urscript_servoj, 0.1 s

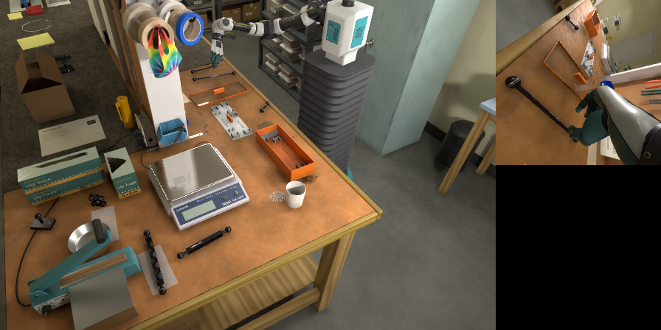R joints 28 53 75 82 -81 -89, 511 -515 92, 40 -14 -91, 33 94 0, 18, tips 15 24 124, 15 70 125, 6 43 74, -10 40 66, -22 39 60. Torso joints 452. Base. Camera 1540 1178 1120, -44 -58 -69, -80 61 0
servoj([0.4970, 0.9276, 1.3035, 1.4332, -1.4200, -1.5502])
rq_move(208)
set_thumb([0.015, 0.024, 0.124])
set_index([0.015, 0.070, 0.125])
set_middle([0.006, 0.043, 0.074])
set_ring([-0.010, 0.040, 0.066])
set_little([-0.022, 0.039, 0.060])
set_torso([0.452])
set_base([0.000, 0.000, 0.0000])

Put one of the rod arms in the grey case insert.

servoj([0.4809, 0.8818, 1.2487, 1.4049, -1.3880, -1.6128])
set_thumb([0.015, 0.024, 0.123])
set_index([0.016, 0.070, 0.125])
set_middle([0.006, 0.044, 0.074])
set_ring([-0.010, 0.040, 0.065])
set_little([-0.021, 0.039, 0.059])
set_base([0.000, 0.000, 0.0001])
